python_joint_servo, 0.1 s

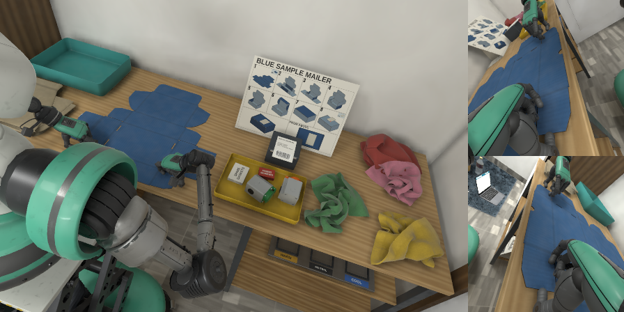R joints 5 41 -13 112 71 -69 -52, 391 -175 -2, 2 7 -100, 31 95 7, 29, tips 15 17 107, 16 77 107, 6 44 75, -10 40 66, -22 39 59. L joints 14 54 -29 111 79 -57 -48, 396 168 -2, 3 -7 -100, -30 95 -7, 29, tips 16 -17 107, 16 -78 107, 6 -44 74, -10 -40 66, -22 -39 60. Torso joints 256. Base. Camera -169 -460 854, 66 9 -75, 28 -95 14
right.servo_j([0.079, 0.722, -0.229, 1.954, 1.245, -1.211, -0.910])
right.gripper.move(0.029)
right.move_thumb(0.015, 0.017, 0.107)
right.move_index(0.016, 0.077, 0.107)
right.move_middle(0.006, 0.044, 0.075)
right.move_ring(-0.010, 0.040, 0.066)
right.move_little(-0.022, 0.039, 0.059)
left.servo_j([0.241, 0.944, -0.502, 1.946, 1.381, -0.990, -0.835])
left.gripper.move(0.029)
left.move_thumb(0.016, -0.017, 0.107)
left.move_index(0.016, -0.078, 0.107)
left.move_middle(0.006, -0.044, 0.074)
left.move_ring(-0.010, -0.040, 0.066)
left.move_little(-0.022, -0.039, 0.060)
torso.move(0.256)
base.move(0.000, 0.000, 0.000)

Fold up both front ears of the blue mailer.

right.servo_j([0.094, 0.704, -0.253, 1.954, 1.225, -1.209, -0.893])
right.gripper.move(0.028)
right.move_thumb(0.017, 0.017, 0.107)
right.move_little(-0.021, 0.039, 0.059)
left.servo_j([0.258, 0.916, -0.523, 1.942, 1.355, -0.994, -0.815])
left.move_little(-0.021, -0.039, 0.060)
